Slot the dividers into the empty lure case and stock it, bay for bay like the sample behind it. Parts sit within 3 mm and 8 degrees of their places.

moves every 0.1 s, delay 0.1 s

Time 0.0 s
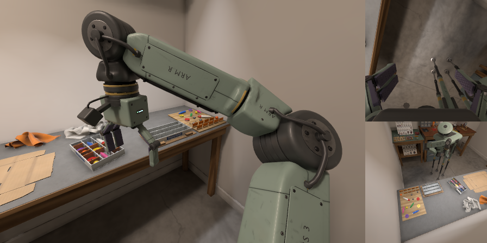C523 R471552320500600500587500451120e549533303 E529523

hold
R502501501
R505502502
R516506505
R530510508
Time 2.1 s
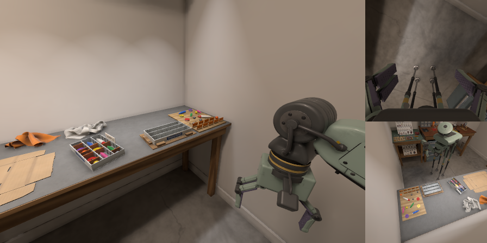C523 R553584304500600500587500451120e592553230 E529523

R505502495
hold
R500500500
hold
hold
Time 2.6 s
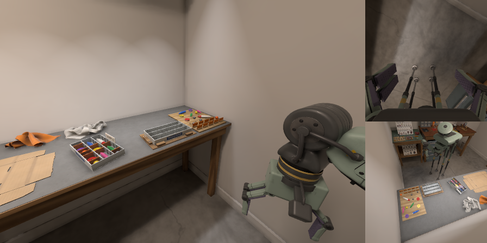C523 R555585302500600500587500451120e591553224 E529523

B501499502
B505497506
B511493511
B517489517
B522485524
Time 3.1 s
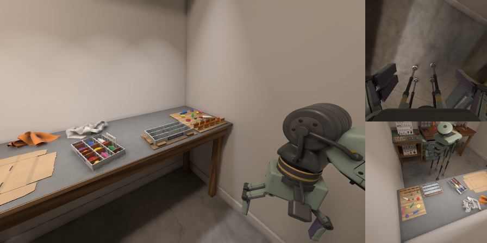C523 R555585302500600500587500451120e592553224 E529523

B527483529
B532480534
B536477539
B541474544
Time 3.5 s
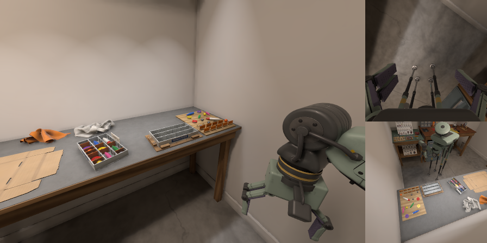C523 R555585302500600500587500451120e591553224 E529523

B544473548
B548471552
B552469555
B554467557
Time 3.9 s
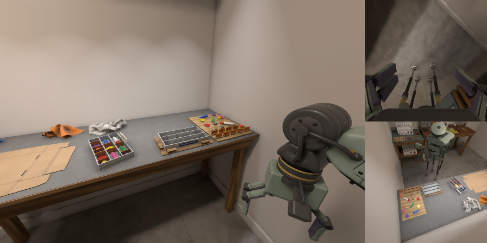C523 R555585302500600500587500451120e592553225 E529523

B558465562
B559464563
B560464564
B561464565
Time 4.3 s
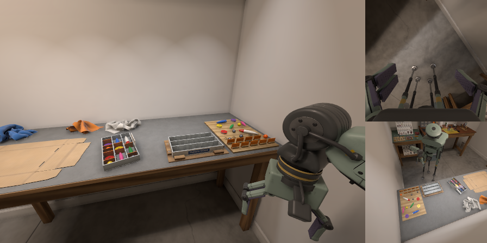C523 R555585302500600500587500451120e591553224 E529523

B562464565
B562463566
B562463565
B562463566
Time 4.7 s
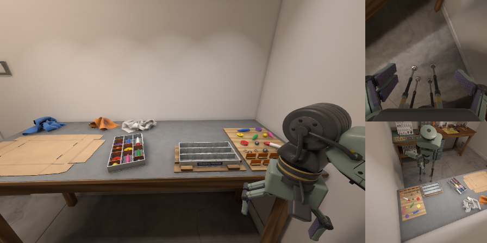C523 R555585302500600500587500451120e591553224 E529523

B560464564
B559465563
B555467559
B553468557
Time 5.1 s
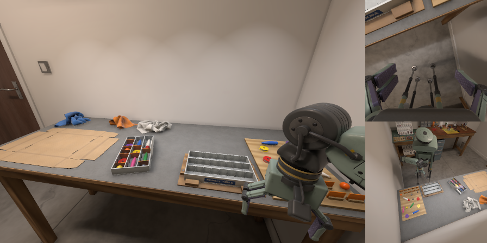C523 R555585302500600500587500451120e591553224 E529523

B550470553
B547471549
B542474545
B536477540
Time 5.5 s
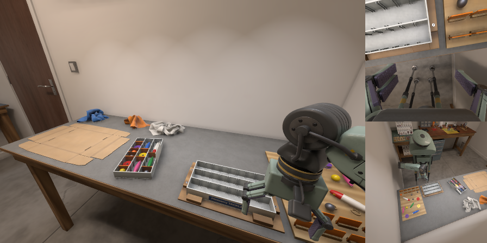C523 R555585302500600500587500451120e591553224 E529523

B532480535
B527483530
B523485525
B518488520
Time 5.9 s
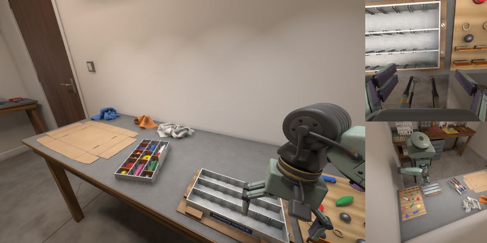C523 R555585302500600500587500451120e591553224 E529523

B512492513
B507495507
hold
hold
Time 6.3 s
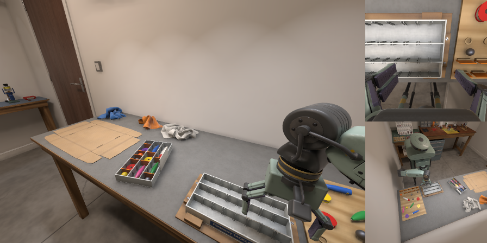C523 R555585302500600500587500451120e591553224 E529523

hold
hold
hold
R500499500
R500493500e500493500
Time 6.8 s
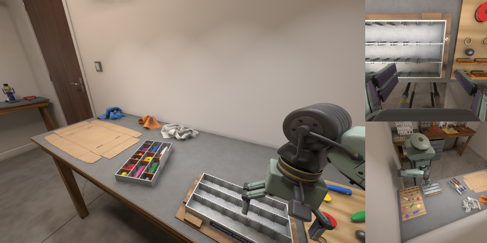C523 R555585302500600500587500451120e591553224 E529523

R500485500e500484500
R500478500e500478500
R500474500e500476501
R500473500e499476501
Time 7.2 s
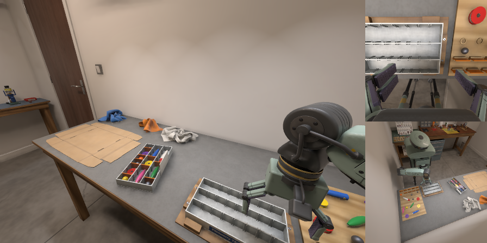C523 R556584302500600500587500451120e591554224 E529523

R500478500e499479500
R500482500e500481500
R500486500e501483499
R500493500e501489499
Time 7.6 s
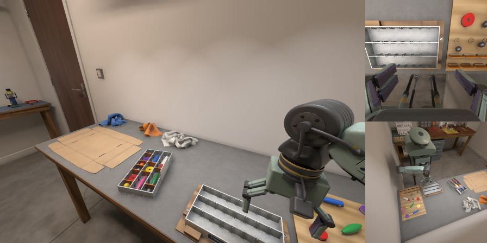C523 R556584302500600500587500451120e591553225 E529523

hold
hold
hold
hold
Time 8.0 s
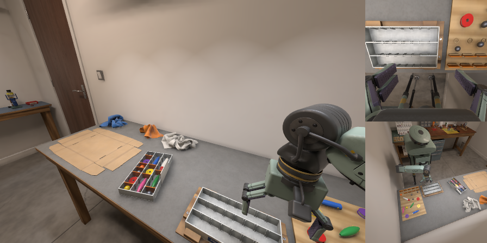C523 R556585302500600500587500451120e591553224 E529523

E499501
E484508
E456523
E421542
E393557
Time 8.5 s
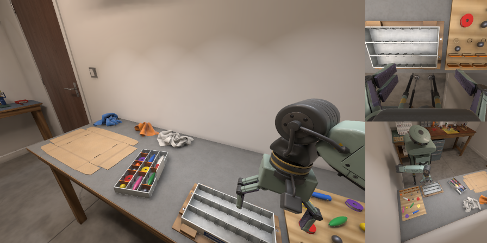C525 R551584305500600500590500457120e591552230 E526525

E379564
E383562
E404551
E438533
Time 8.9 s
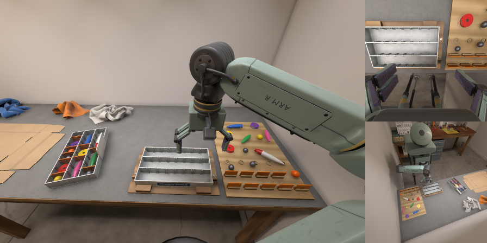C541 R504578322500600500600500509120e577546278 E495541

hold
hold
hold
hold
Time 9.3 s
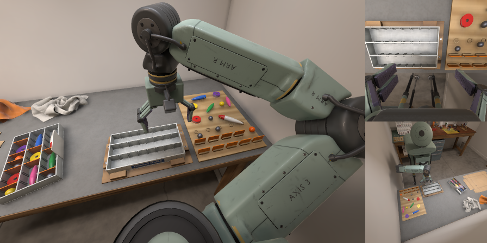C546 R489576322500600500597500524120e569544290 E486546

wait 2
R500497500500500500460
R501494500500500500460
R505495500500502500460
R511498501500506500460
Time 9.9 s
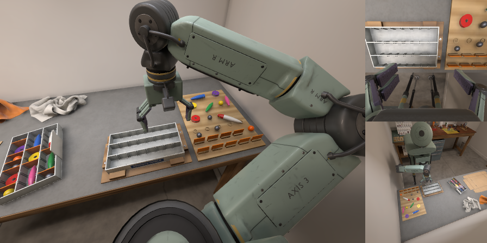C546 R489575322500600500597500524114e568544290 E486546

R526500503500515500460
R542500505500522500460e519502463
R553500507500528500460e519492446
R558499507500531500460e515491444
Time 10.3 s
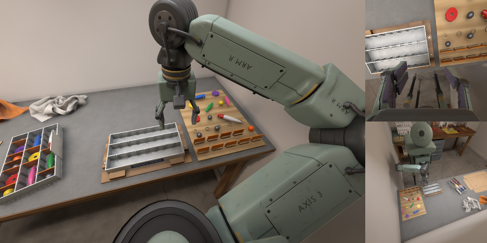C546 R500575323500600500600500505079e574545281 E486546

R559499507500532500460e511497453
R559500508500531500460e508501462
R559502508500531499464
R559504507500531499500
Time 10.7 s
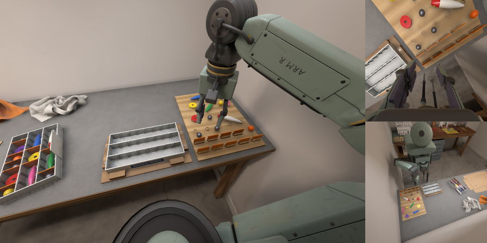C546 R525575327499600500591501459042e579543260 E486546

R559513507500532499500
R558523508500531499500e504507478
R559530508500531499500e504509480
R556531508500530499500e504510487
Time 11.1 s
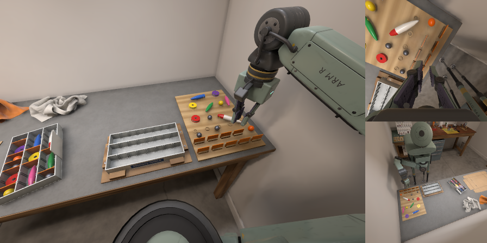C546 R551580330499600500562500421016e581546249 E486546

R548533507500526499500
R535532505501519499500
R520526503501511499500
R508517502
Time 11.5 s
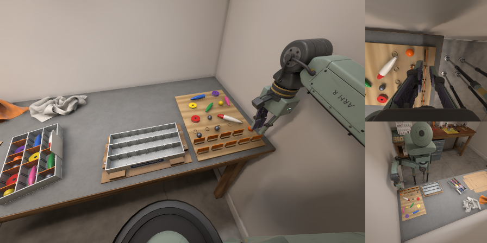C546 R572594332499600500529500404015e583551245 E486546

R501508502
R499503501500500499500
hold
R499500500
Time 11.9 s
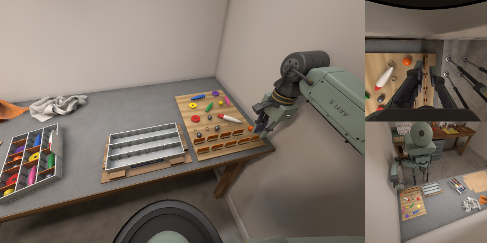C546 R574599333500600500525500403015e584553244 E486546

R499501500
R500506500
R500511501
R500510501
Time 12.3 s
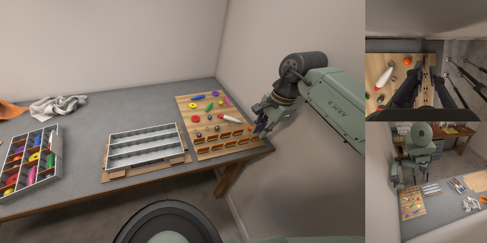C546 R574600333500600500525500403016e584554244 E486546

R499506501
R500503501
hold
R500500500
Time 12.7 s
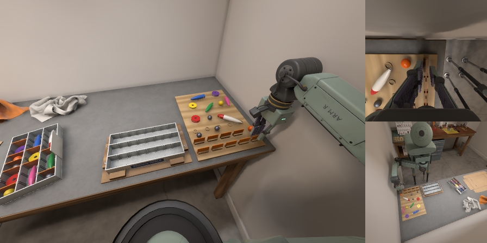C546 R573603333500600500525500403015e584555244 E486546

R500500500500500500484
R500500500
hold
hold
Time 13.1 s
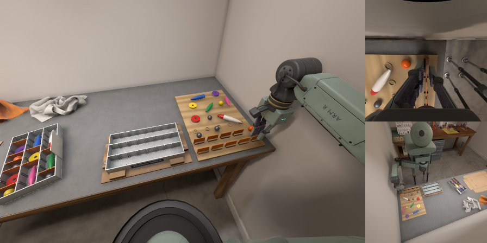C546 R574603333500600500525500403008e584555244 E486546

hold
hold
R500493500
R500486500
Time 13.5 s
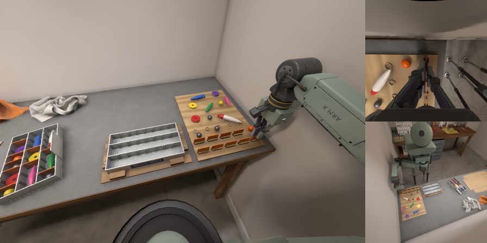C546 R573603333500600500525500403002e584555244 E486546

R498476500500499500500
R495472500500497500500
R484478501500492500500
R471488503500485500500
